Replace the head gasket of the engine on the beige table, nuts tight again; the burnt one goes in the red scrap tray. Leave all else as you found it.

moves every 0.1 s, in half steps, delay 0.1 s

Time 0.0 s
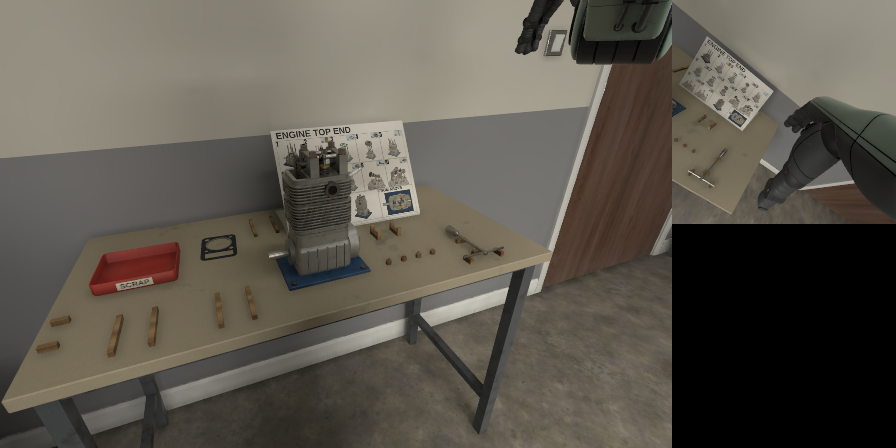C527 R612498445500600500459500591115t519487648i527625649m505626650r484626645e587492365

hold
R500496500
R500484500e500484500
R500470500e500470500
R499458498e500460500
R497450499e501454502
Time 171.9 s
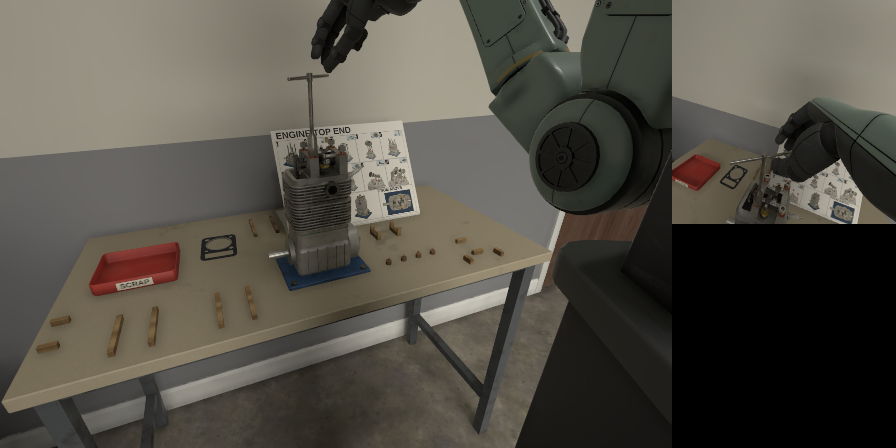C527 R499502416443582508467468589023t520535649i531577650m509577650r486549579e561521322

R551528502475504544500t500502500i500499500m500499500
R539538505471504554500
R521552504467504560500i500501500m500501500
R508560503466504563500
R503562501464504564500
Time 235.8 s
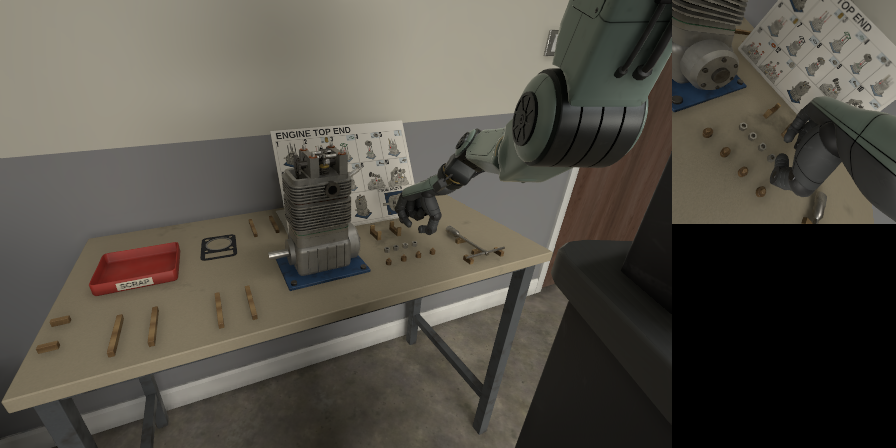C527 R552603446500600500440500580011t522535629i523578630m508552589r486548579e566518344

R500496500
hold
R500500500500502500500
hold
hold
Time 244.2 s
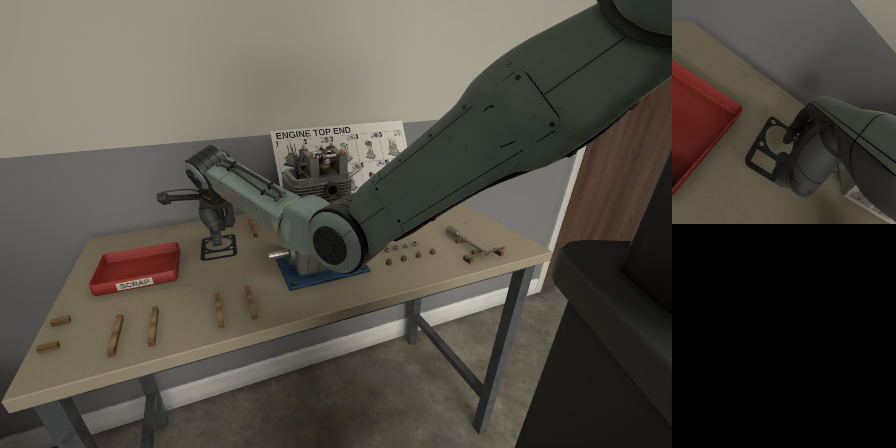C527 R425609440500600502469499595007t522537628i524575630m508552589r487548580e506560360

R503532501
R502522499
R500514500
hold
hold
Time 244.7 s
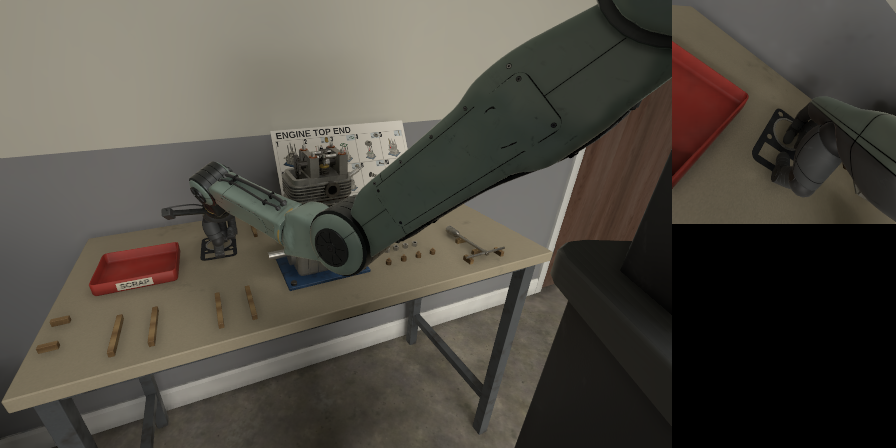C527 R425616441500600502469498595007t522537628i524575630m508552589r487548580e507561360

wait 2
R500502500
R500506500498500501500
R500508500
R502508499500500500500
R501508497
Rt500500501i499501501
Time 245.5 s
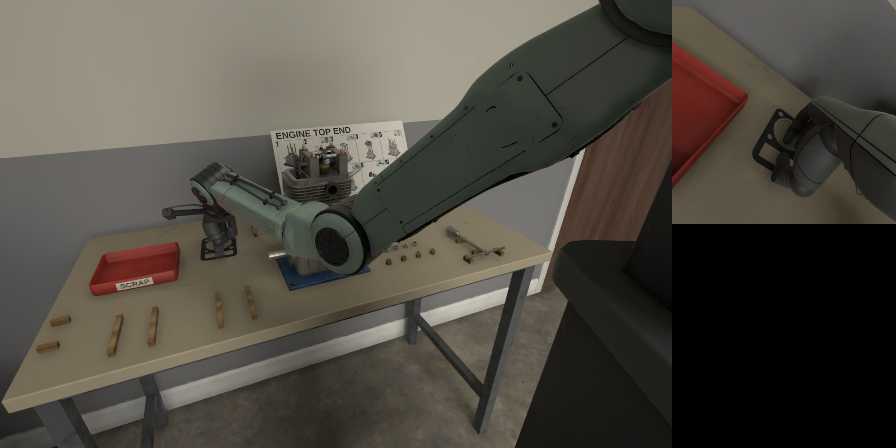C527 R425616441499600502469498595007t522537628i524575630m508552589r487548580e507561360

Rt501501500i500499500r500500499
R502510499t501503499i500497499m500500497r500500497
Rt501504499m500500496r500500496
Rr500500496
Rt500503500i500498500m500500496r500500496
Ri500497500m500500496r500500497
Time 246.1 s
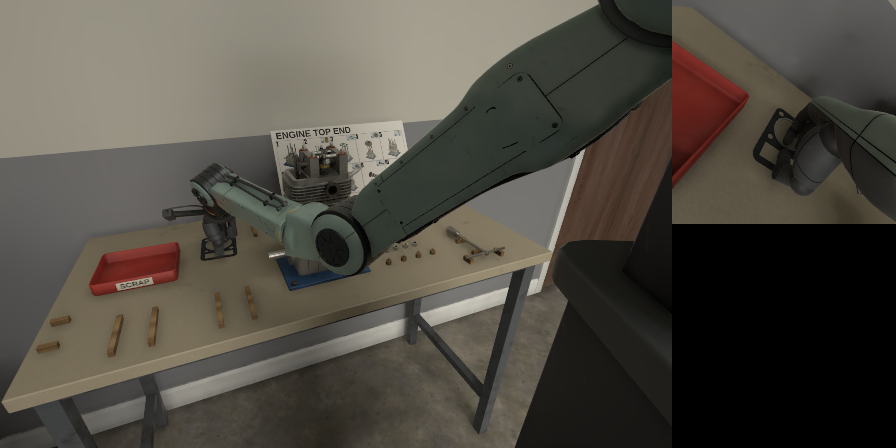C527 R425616441499600502469498595003t523541627i524572628m508552586r487548576e507561360

Rt500503500m500500496r500500497
Ri500497500m500500496r500501497
R502510499t500503499i500496499m500500496r500501497
Rt500504499r500501497
Rm500501497r500501497
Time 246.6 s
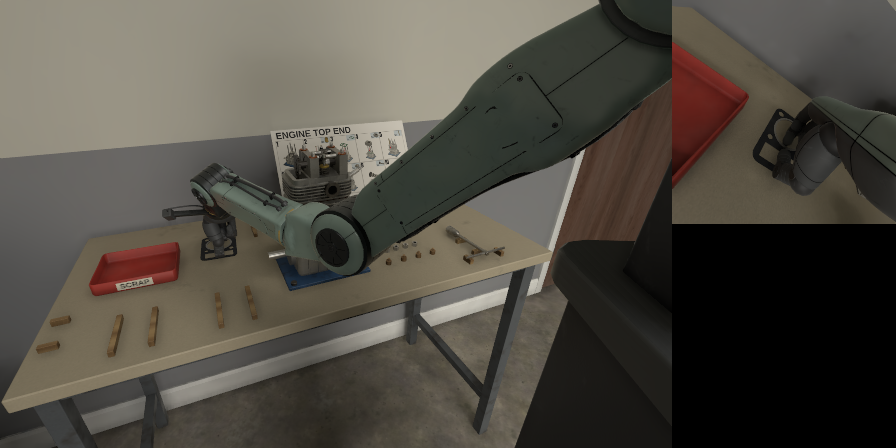C527 R425616441499600502469498595001t522542627i524571629m508552579r487549570e507561360

hold
hold
R502510490499508498500i501496499m500501499r499502499
R505508476499522498500
R507508466499530498500
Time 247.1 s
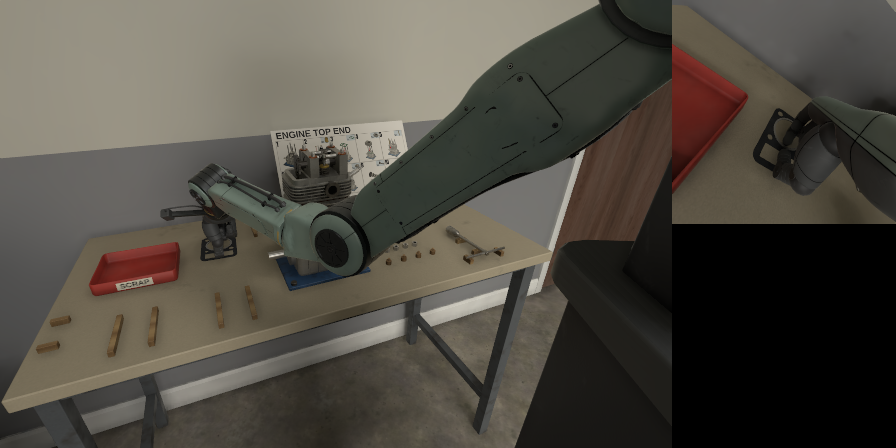C527 R425616440499600502472498596001t522542627i524571629m508554576r487551568e507561360

R506508465499534498500
R506508465499534498500
R505508467499534498500
R505508467497534499500
R505508467497534499500
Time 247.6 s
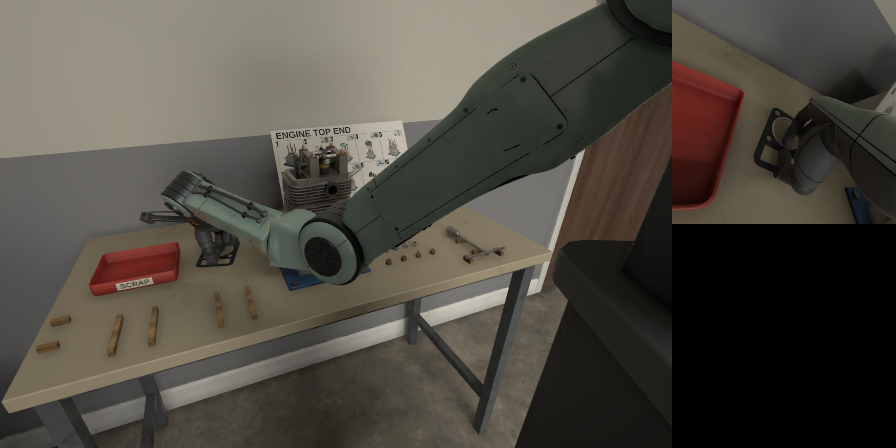C527 R426616431499600502506498600001t522543627i525571629m508554576r486552567e503561355

R505508467499534498500
R505508467499534498500
R505508467499534498500
R506508469498534496500
R506508469497534497500
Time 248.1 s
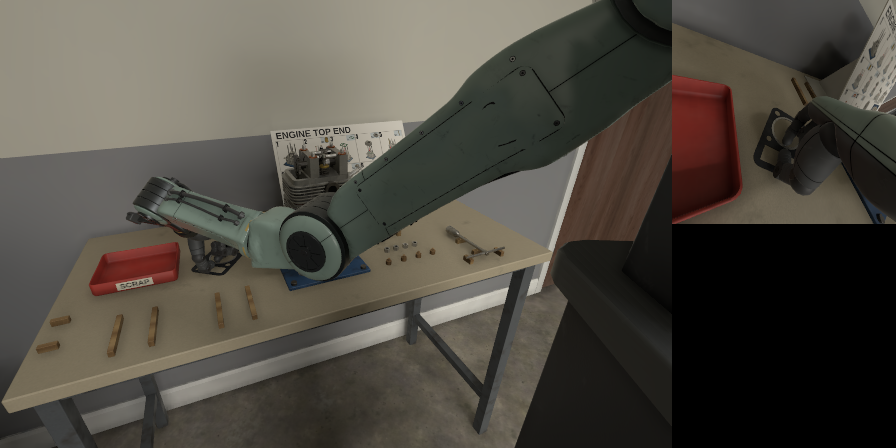C527 R427616424499600502534498594001t522543627i525571629m508554576r486552567e497557352

R507506471497534499500
R507506471499532498500
R506506469499532498500
R506506469497534499500t502504499i500495499
R507506471497534499500
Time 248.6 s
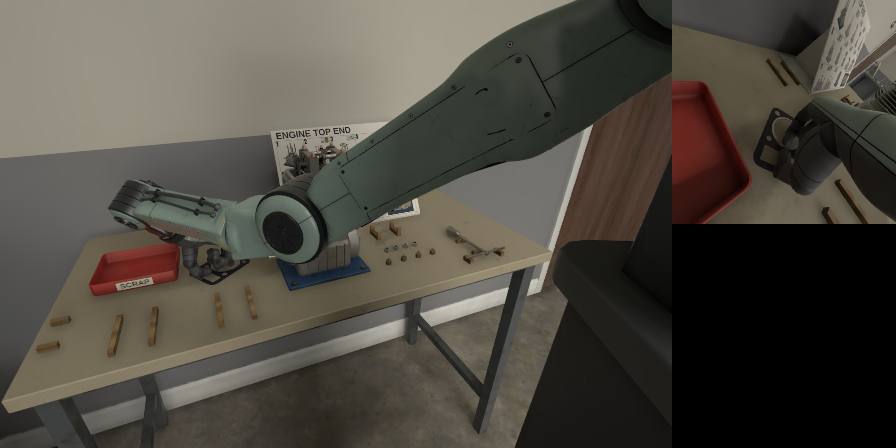C527 R429616415500600502565498576001t522543627i525571629m508554576r486552567e490550352

R510506472497534499500
R510506472497534499500
R507506477499526498500
hold
R504506494497504499500
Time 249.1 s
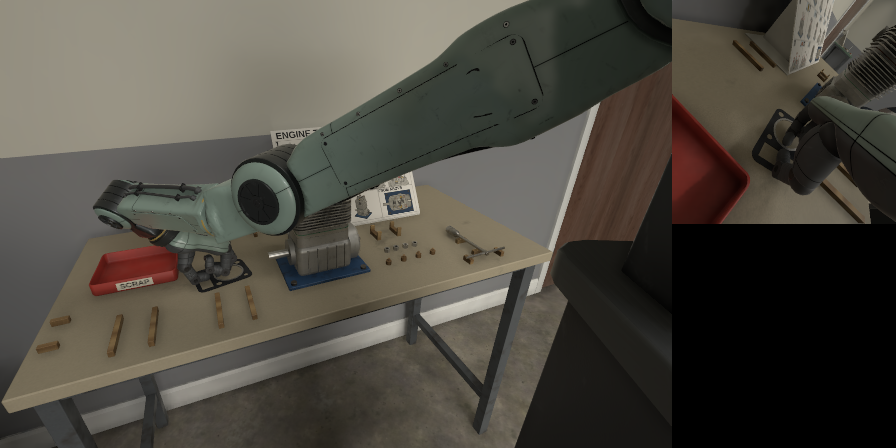C527 R430616410501600502583498556001t523542628i524570630m508554576r486552567e483540353

R503506497
hold
hold
R500500500500500500500
hold
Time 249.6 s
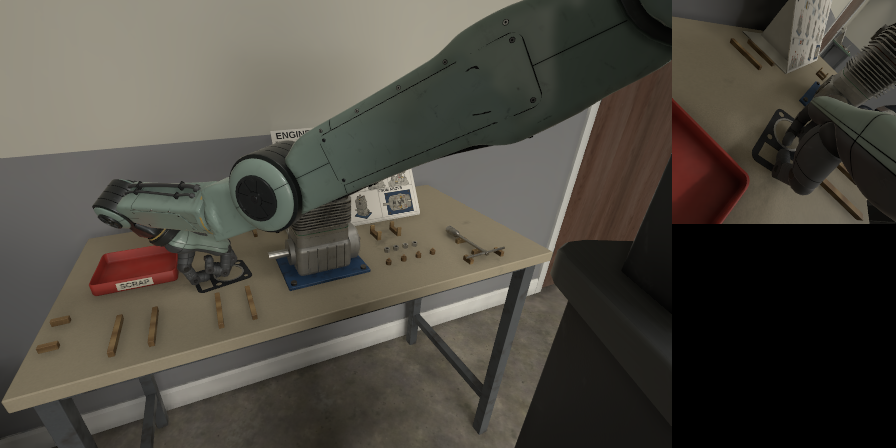C527 R431616409501600501583499555001t523542628i524570630m508554576r486552567e483539354

Rt500506498i501495498
hold
Rt500504499i500497499
Rt500500499i500499500
Rt500499500i500501500
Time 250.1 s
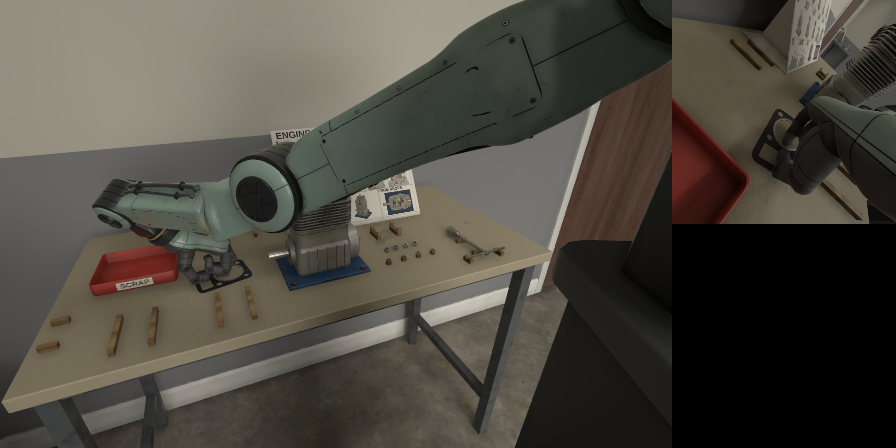C527 R430616409501600502583499555001t523542629i524570630m508554576r486552567e483539353

hold
Rt501498500i500502500
hold
Rt500496500i499504500
Rt500496500i499504500
Rt500496500
hold
Ri500501501
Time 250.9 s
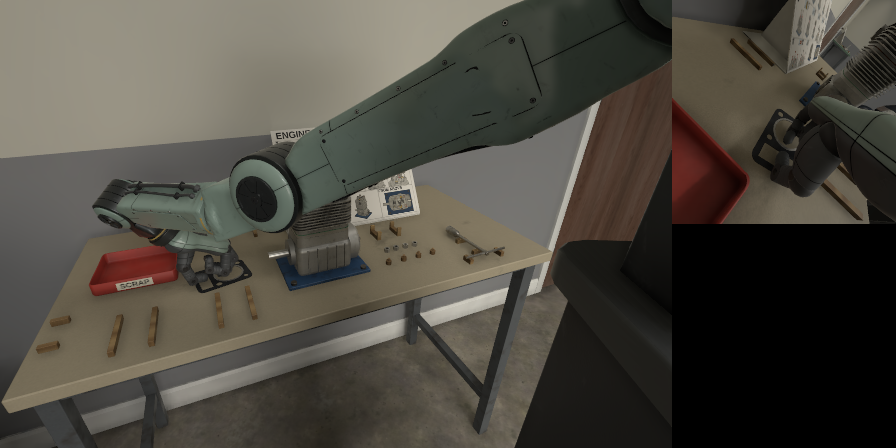C527 R431616409501600501583499555008t523537628i524575630m508554576r486552567e483539353

Rt499500501m500498513r501496512
R500498500t499503500i500498500m500498512r501497511
R502490499t499506499i500496499m500499505r500499505
R502484499497494499500t499500500i500501500m500500502r500500502
R500480504497480499500t500499501i500502501m500500503r500500503
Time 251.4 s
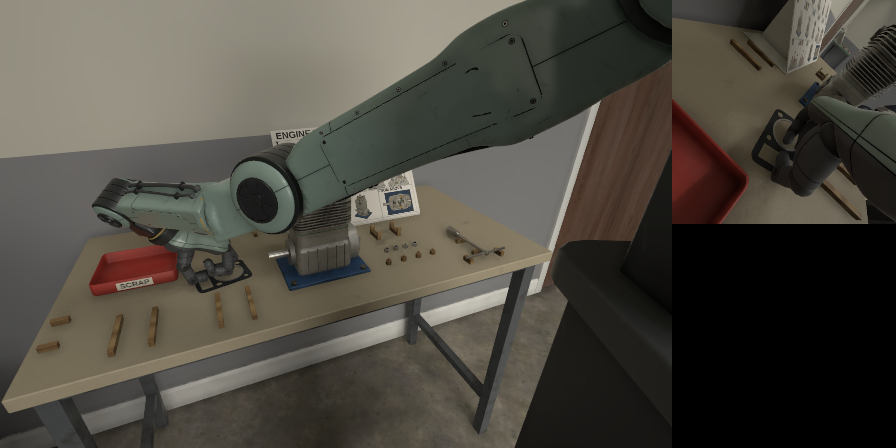C527 R431615409501600501583499555005t523539628i524573630m508552586r487549577e484540353

R500480511500470500500m500500503r500499504
R501484513501460502500m500501502
R504490514500452500500
R506492515500448500500
R506492519501440502500
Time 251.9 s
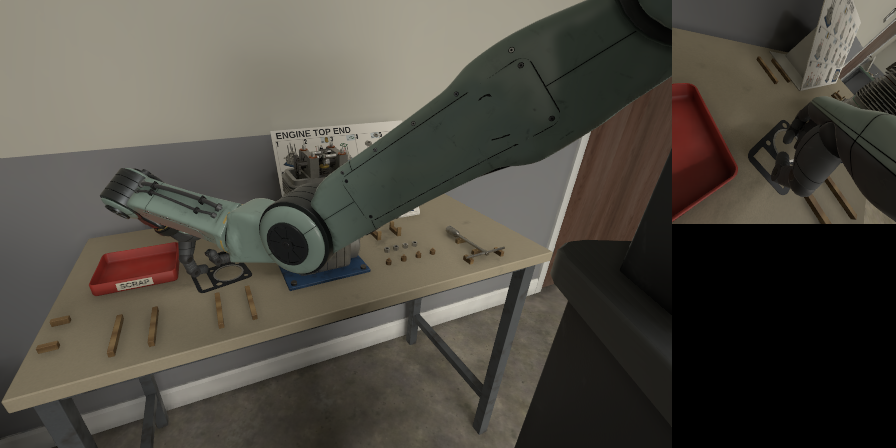C527 R431611412501600500562500578007t522538629i524575631m508552589r487548580e493554349

R505492522501432502500
R505490522500428500500
R507490521502428499500
R507490521501430502500
R505490522501432502500
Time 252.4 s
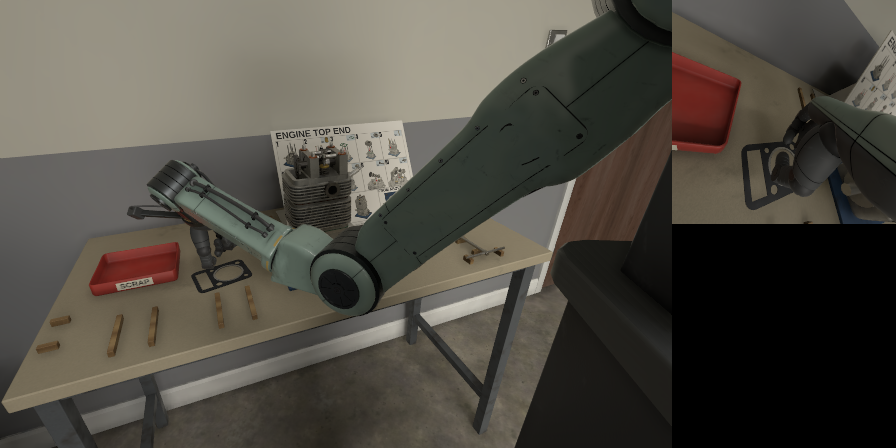C527 R432608417501600500509500600007t522538629i524575631m508553589r487548580e509568347

R505490522501434502500
R504492518501444502500
R502492514502458504500
R501496508501476502500
R502498504499492503500
